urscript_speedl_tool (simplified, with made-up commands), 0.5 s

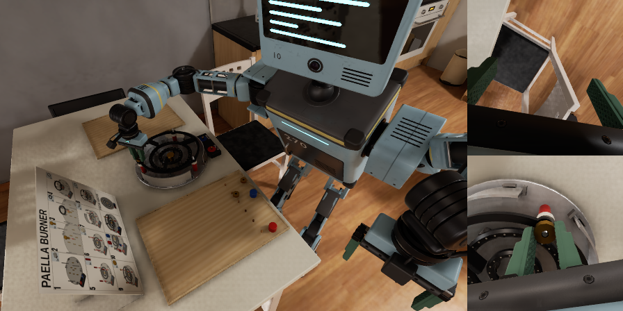R -402 716 735, -1 100 -1, -95 0 31, 24. L 254 462 168, 0 100 0, 72 0 -69, 110. Base. Camera 815, -1 70 72, 100 1 0

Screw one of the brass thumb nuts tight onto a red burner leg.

right: speedl(in_tool([0.000, 0.000, 0.001, 0.00, 0.00, 0.02]), a=5)
right: rq_move(164)
left: speedl(in_tool([0.000, 0.000, 0.000, 0.00, 0.00, 0.00]), a=5)
left: rq_move(0)
set_base([0.000, 0.000, 0.000])
